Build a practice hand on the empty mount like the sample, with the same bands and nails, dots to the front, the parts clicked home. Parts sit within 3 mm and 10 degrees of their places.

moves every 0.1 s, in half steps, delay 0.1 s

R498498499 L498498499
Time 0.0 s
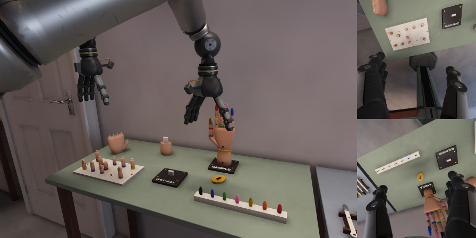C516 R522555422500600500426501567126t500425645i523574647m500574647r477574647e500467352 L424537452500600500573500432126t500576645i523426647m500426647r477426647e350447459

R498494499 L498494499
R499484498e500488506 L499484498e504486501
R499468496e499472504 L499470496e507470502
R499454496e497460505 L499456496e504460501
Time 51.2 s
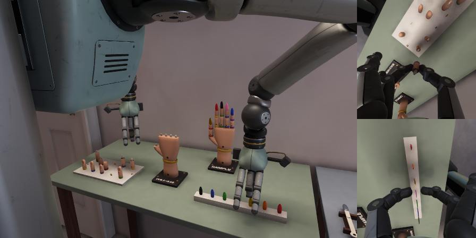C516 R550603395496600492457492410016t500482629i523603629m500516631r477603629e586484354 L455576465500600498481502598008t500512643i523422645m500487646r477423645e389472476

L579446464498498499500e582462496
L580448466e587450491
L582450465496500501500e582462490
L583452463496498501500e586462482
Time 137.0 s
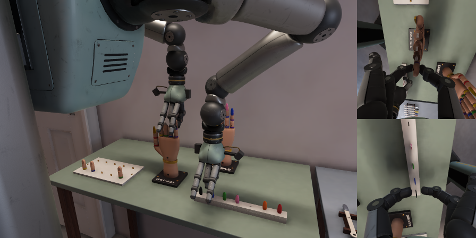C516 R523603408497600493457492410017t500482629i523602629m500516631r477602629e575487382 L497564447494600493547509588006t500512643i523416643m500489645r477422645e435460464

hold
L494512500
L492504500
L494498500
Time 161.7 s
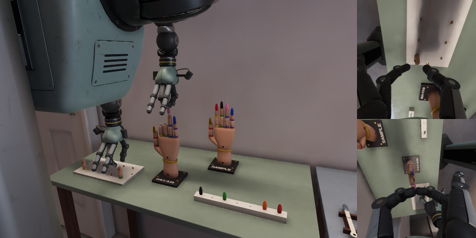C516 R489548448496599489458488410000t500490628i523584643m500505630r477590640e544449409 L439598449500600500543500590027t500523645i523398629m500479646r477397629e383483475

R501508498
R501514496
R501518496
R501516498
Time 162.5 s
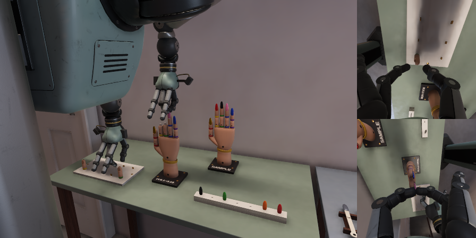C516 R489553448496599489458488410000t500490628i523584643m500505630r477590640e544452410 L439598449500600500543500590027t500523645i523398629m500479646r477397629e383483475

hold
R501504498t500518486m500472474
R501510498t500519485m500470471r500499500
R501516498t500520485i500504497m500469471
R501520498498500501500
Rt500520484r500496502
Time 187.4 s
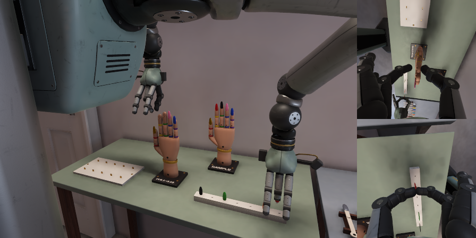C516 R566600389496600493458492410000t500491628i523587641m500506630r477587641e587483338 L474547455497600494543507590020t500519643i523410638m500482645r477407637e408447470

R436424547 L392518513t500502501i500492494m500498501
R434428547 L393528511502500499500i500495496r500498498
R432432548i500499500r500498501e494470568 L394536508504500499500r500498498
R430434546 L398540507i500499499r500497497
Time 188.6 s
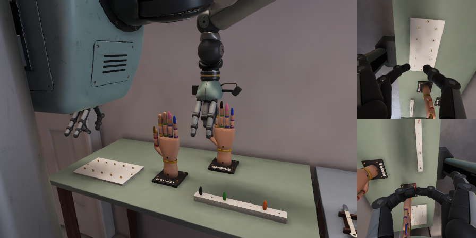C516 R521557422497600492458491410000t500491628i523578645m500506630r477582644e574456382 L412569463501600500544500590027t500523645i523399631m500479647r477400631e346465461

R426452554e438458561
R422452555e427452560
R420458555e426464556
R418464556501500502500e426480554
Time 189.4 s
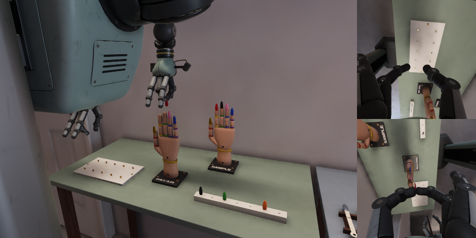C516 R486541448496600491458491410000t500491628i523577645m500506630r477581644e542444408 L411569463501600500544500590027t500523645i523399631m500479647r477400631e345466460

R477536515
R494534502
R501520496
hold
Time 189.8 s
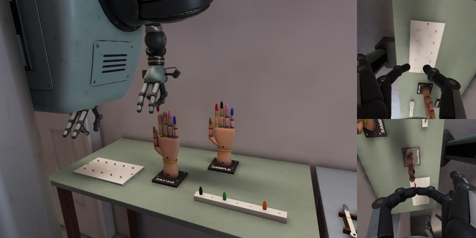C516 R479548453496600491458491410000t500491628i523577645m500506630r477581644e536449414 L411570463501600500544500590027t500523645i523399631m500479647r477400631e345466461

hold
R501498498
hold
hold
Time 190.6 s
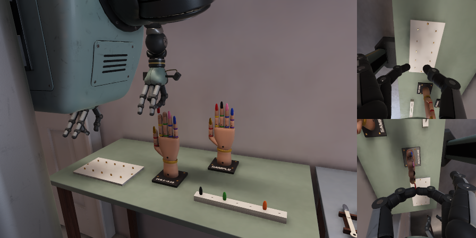C516 R480549452496600492458491410000t500491628i523577645m500506630r477581644e537449414 L412570463501600500543500590027t500523645i523399631m500479647r477400631e345466461

hold
hold
hold
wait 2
R501502498500502500500
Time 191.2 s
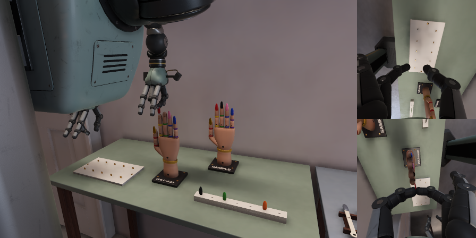C516 R480549452496600492458491410000t500491628i523577645m500506630r477581644e537449414 L412570463501600500543500590027t500523645i523399631m500479647r477400631e345466461

R501508498
R501514498
R501518498
R501516498500500500500
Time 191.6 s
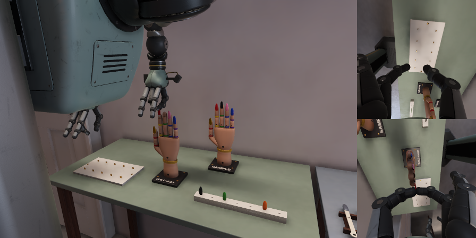C516 R480552452496600492457491410000t500491628i523577645m500506630r477581644e536451414 L412569463501600500544500590027t500523645i523399631m500479647r477400631e345466461

R501512498
hold
R501500498500500500500
hold
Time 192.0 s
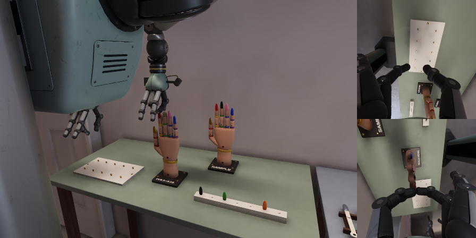C516 R480554452496600491457490410000t500491628i523577645m500506630r477581644e536452415 L412569463501600500544500590027t500523645i523399631m500479647r477400631e345466461

hold
R501504498t500518486i500501500m500471473r500499500
R501510498t500519485m500470471
R503516495t500520484m500469470r500499500
R503520495m500468470r500498501 L501498498
R503518497
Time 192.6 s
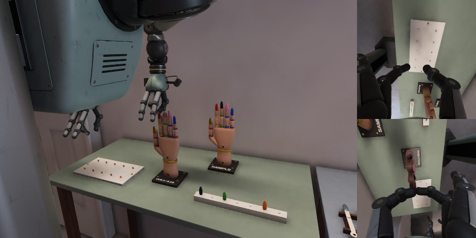C516 R480554452496600492457491410000t500491628i523578645m500506630r477580644e536453415 L412569463501600500544500590027t500523645i523399631m500479647r477400631e346466461

Rm500468471r500498501
hold
hold
R503510497
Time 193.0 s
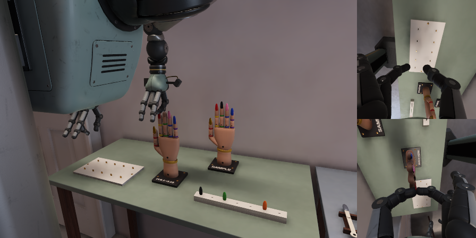C516 R480555452496600492457491410000t500491628i523578645m500506630r477578645e536453415 L412569463501600500544500590027t500523645i523399631m500479647r477400631e346466461

R503502495
R501498496
R501494498
R501492498
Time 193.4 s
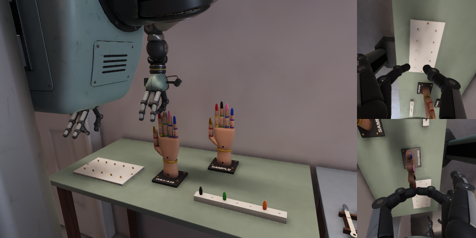C516 R480554452496600491457490410000t500491628i523578645m500506630r477578645e536453415 L412570463501600500544500590027t500523645i523399631m500479647r477400631e346466461

hold
Rt500521482m500469469
hold
Rt500516487m500474478
Rt500506496m500490494
Rt500499500m500499500
Rm500501500
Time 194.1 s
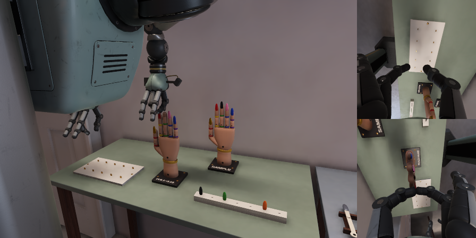C516 R480554452496600491457490410000t500491629i523578645m500505632r477578645e536452415 L412569463501600500544500590027t500523645i523399631m500479647r477400631e345466461

Rt500499500
Rt500499499m500501499
Rt500497499m500502499
R501500496t500494499i500508496m500507498r500508496
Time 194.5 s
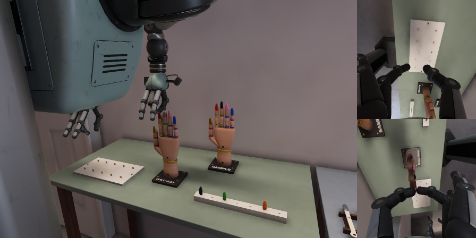C516 R480553452496600491457490410002t500489629i523578645m500508632r477578645e536452415 L412569463501600500544500590027t500523645i523399631m500479647r477400631e345466461

Rt500492500i500514492m500509499r500514492
Rt500495500i500517489m500507499r500516491
Ri500515489m500503500r500513491
Ri500511492r500511492
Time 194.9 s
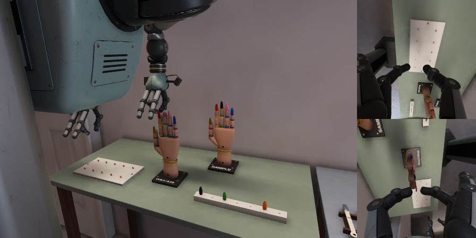C516 R480554452496600491457490410016t500483629i523593637m500516630r477593637e536452415 L412569463501600500544500590027t500523645i523399631m500479647r477400631e345466461

Ri500507495r500504496
Rr500507494
Ri500501499r500504496
Ri500501499
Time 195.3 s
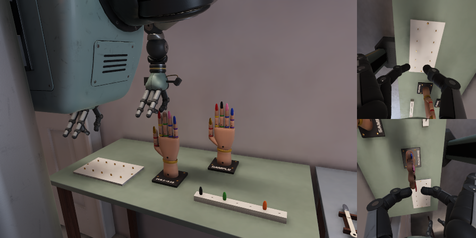C516 R480554452496600491457490410016t500482629i523601631m500516630r477600632e536452415 L412569463501600500544500590027t500523645i523399631m500479647r477400631e345466461

Ri500502498r500503498
R503494495
R506476492
R514460482i500503497
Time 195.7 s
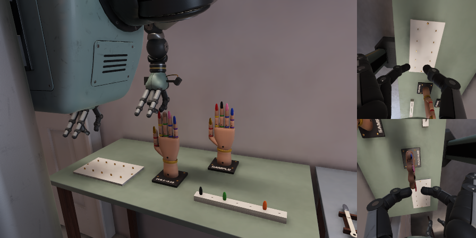C516 R480552452496600491457490410016t500482629i523600631m500516630r477602630e537451414 L412569463501600500544500590027t500523645i523399631m500479647r477400631e345466461

R534458457e539468468
R557470435e562472454
R567494421
R569522421
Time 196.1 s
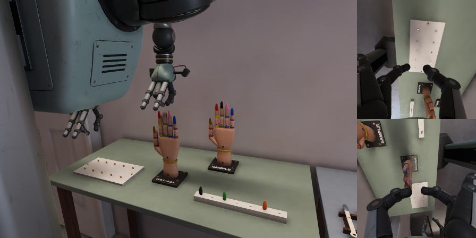C516 R489545442496600492457491410016t500482629i523601631m500516630r477601630e545446407 L412569463501600500544500590027t500523645i523399631m500479647r477400631e345466461

R564546424500500500500
R557558430
R551568438
R547578444e539544475
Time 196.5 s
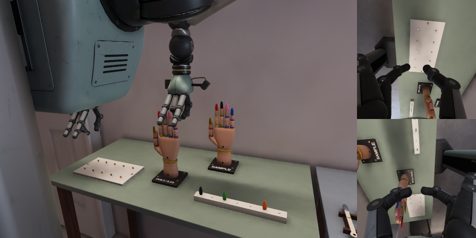C516 R504558425496600492457491410016t500482629i523600631m500516630r477601630e563454395 L412569463501600500544500590027t500523645i523399631m500479647r477400631e345466461

R541586451502498499500
R536592457
R530596465
R524600473
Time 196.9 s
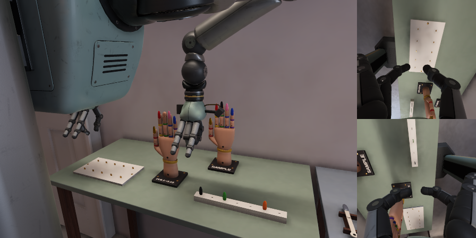C516 R511578416496600493458491410016t500482629i523600631m500516630r477601630e569466392 L412569463501600500544500590027t500523645i523399631m500479647r477400631e345466461

R519604480e509586495 Le505500503
R513598486e503582495
R506580490e494562502
R502558493e491542505
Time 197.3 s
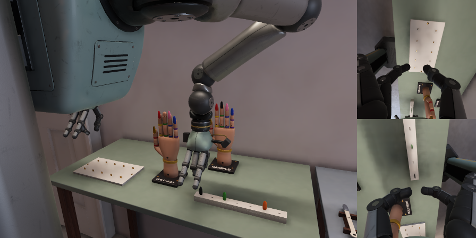C516 R514598413496600492458491410016t500482629i523600631m500516630r477601630e570480391 L412569463501600500544500590027t500523645i523399631m500479647r477400631e345466461

R501530496e493522504
R499508498e498508501
Re499506498
hold
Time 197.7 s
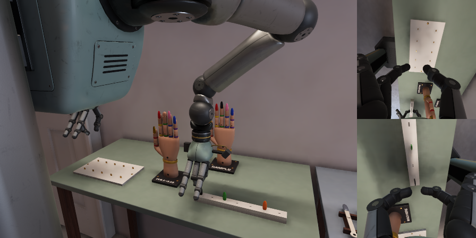C516 R514604412496600493458492410016t500482629i523600631m500516630r477601630e569486391 L412569463501600500544500590027t500523645i523399631m500479647r477400631e345466461

hold
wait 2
R499498498
R498498499
hold
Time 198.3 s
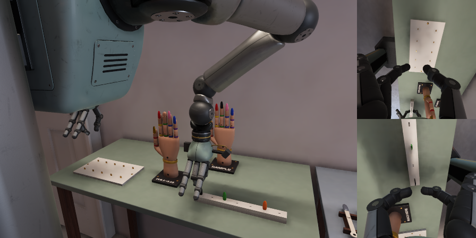C516 R514604413496600493458492410016t500482629i523600631m500516630r477601630e569486391 L412569463501600500544500590027t500523645i523399631m500479647r477400631e345466461

hold
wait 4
R501512498
R501524498499498498500t500502500i500502498m500499500
R501528498t500505500m500495500e496530499
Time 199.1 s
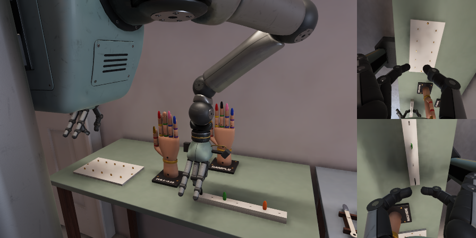C516 R514605413496600493458492410016t500482629i523600631m500516630r477601630e569487391 L412569463501600500544500590027t500523645i523399631m500479647r477400631e345466461

R500526500e501536489
R499516498t500504500m500495500
R501504498t500504500m500495500
Rm500495500
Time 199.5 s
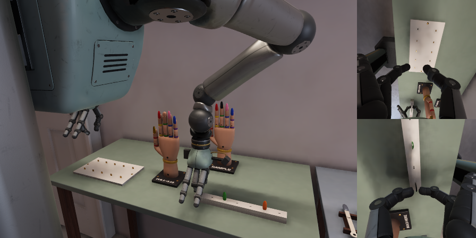C516 R514610413497600492458492409008t500486629i523600632m500511630r477601630e568493391 L412569463501600500544500590027t500523645i523399631m500479647r477400631e345466461

Rt500504500m500495500
Rt500504500m500496500
Rt500499500m500499500
Rt500504496i500501499m500491494r500499500
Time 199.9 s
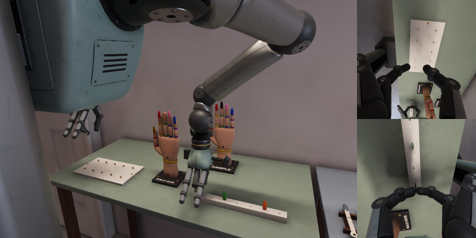C516 R514610413497600492458492409000t500490629i523600632m500507631r477601630e568493390 L412569463501600500544500590027t500523645i523399631m500479647r477400631e345466461

Rt500510492i500499501m500483487r500497503
Rt500514490i500496504m500479483r500494505
Ri500494505r500494505
R500496500t500514491i500493505m500478484r500494505
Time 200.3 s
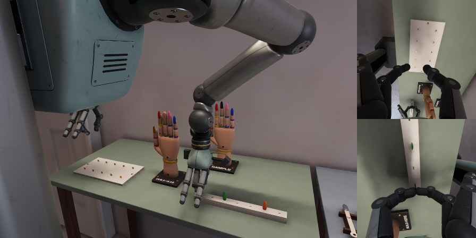C516 R514610413497600492458492409000t500490628i523597634m500506630r477597634e569493390 L412569463501600500544500590027t500523645i523399631m500479647r477400631e345466461

R500484500i500494504r500495504
R500468500i500495503m500478483r500496503
R500450500i500495503
R496434501i500494503r500498501
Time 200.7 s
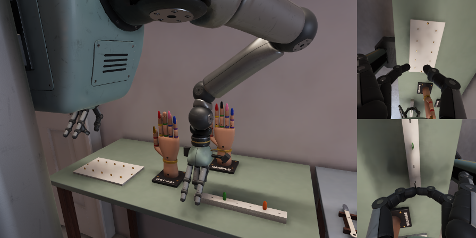C516 R514607413497600493458492409000t500491629i523589639m500506630r477591639e569491390 L412569463501600500544500590027t500523645i523399631m500479647r477400631e345466461

R491414507i500494503
R487402512i500495503
R481400520i500495503r500497502e494438514
R474402528e487436520
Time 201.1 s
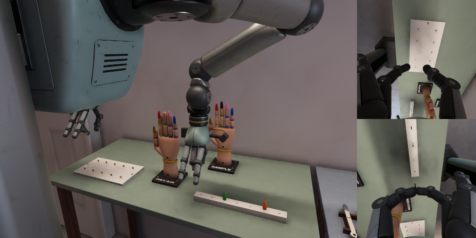C516 R512589415497600493459492409000t500491629i523583643m500506630r477588640e571480390 L412569463501600500544500590027t500523645i523399631m500479647r477400631e345466461

R470406535e480442524
R467410538498502501500e474440526
R463412546i500500499r500500499e461422532
R458418549e451424534
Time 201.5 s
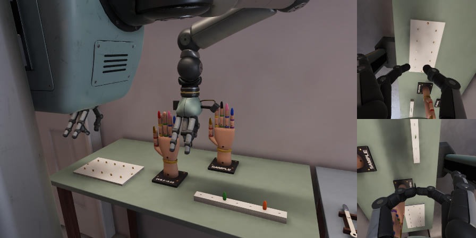C516 R506568422497600493458492410000t500491629i523580645m500506630r477586642e567466395 L412569463501600500544500590027t500523645i523399631m500479647r477400631e345466461

R455422554i500499500r500499500e446440536
R452428559r500495502e439436534
R449436562e432442533
R449446562500500500500r500494503e433462535
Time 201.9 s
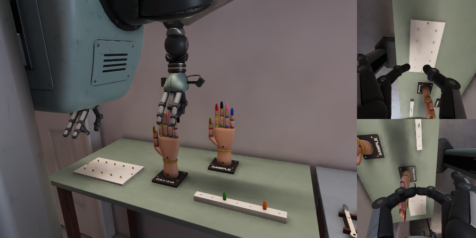C516 R496551435497600492458491410000t500491629i523579645m500506630r477584642e555450402 L412569463501600500544500590027t500523645i523399631m500479647r477400631e345466461

R452464559
R460484550
R475508530
R491522511
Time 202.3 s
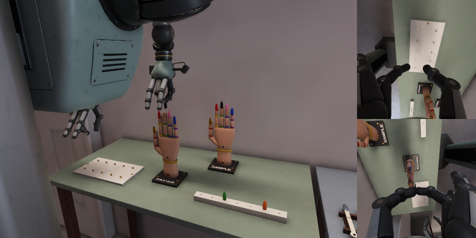C516 R485543449497600491458491410000t500491629i523578645m500506630r477578645e541446411 L411569463501600500544500590027t500523645i523399631m500479647r477400631e346465461

R499518498
hold
hold
R501498498
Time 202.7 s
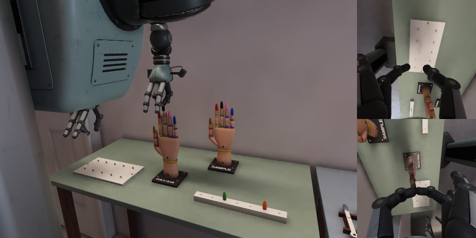C516 R485547450497600492458491410000t500491629i523578645m500506630r477578645e540447411 L412569463501600500544500590027t500523645i523399631m500479647r477400631e346465461

hold
hold
hold
hold
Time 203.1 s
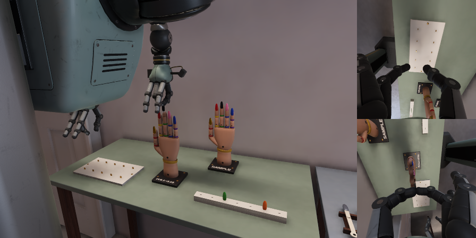C516 R484547450497600492458491410000t500491629i523578645m500506630r477578645e540447411 L412569463501600500543500590027t500523645i523399631m500479647r477400631e345465461

hold
hold
R501498496
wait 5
R503504497
R503510497498502501500
R501514498497502503500
